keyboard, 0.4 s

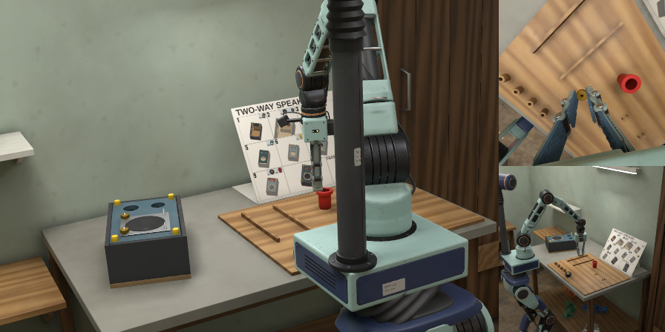R 133 664 1875, 1 100 1, 1 -1 100, 19. Base. Camera 796, -2 31 95, 100 7 0

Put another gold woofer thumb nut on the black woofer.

> a101 r17 s30 q36 x11
